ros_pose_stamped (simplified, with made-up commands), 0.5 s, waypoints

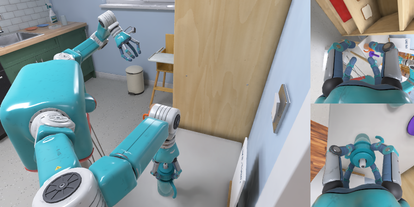R 349 -393 116, 1 0 -100, 88 48 1, 55, tips 0 -33 124, 34 0 124, 0 36 123, -34 0 123. L 401 180 299, 46 -44 -77, 76 -25 60, 46, tips 0 29 123, 30 0 123, 0 -30 123, -29 0 123. Base. Camera 202 -782 657, 25 79 -56, 95 -32 -3
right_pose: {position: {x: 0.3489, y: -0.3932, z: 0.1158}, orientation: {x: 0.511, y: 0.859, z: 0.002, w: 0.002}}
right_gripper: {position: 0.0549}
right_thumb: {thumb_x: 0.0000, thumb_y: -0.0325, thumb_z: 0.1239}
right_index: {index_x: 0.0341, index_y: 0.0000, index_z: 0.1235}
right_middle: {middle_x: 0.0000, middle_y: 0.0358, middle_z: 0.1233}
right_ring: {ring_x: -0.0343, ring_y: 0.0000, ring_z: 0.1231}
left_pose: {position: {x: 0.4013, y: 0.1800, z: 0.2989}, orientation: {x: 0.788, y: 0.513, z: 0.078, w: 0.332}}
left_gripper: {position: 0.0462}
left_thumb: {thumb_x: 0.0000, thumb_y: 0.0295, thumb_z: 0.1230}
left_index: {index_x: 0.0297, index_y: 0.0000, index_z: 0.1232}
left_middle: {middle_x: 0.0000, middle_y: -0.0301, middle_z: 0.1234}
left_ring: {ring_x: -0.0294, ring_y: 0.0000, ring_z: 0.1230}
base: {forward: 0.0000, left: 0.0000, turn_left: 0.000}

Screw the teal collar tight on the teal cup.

right_pose: {position: {x: 0.3492, y: -0.3926, z: 0.1112}, orientation: {x: 0.511, y: 0.859, z: 0.002, w: 0.002}}
right_gripper: {position: 0.0366}
right_thumb: {thumb_x: 0.0000, thumb_y: -0.0068, thumb_z: 0.1115}
right_index: {index_x: -0.0018, index_y: 0.0000, index_z: 0.1053}
right_middle: {middle_x: 0.0000, middle_y: -0.0022, middle_z: 0.1053}
right_ring: {ring_x: 0.0016, ring_y: 0.0000, ring_z: 0.1059}
left_pose: {position: {x: 0.4014, y: 0.1799, z: 0.2988}, orientation: {x: 0.788, y: 0.513, z: 0.078, w: 0.332}}
left_gripper: {position: 0.0459}
left_thumb: {thumb_x: 0.0000, thumb_y: 0.0287, thumb_z: 0.1233}
left_index: {index_x: 0.0298, index_y: 0.0000, index_z: 0.1232}
left_middle: {middle_x: 0.0000, middle_y: -0.0300, middle_z: 0.1234}
left_ring: {ring_x: -0.0302, ring_y: 0.0000, ring_z: 0.1235}
base: {forward: -0.0001, left: 0.0000, turn_left: 0.000}
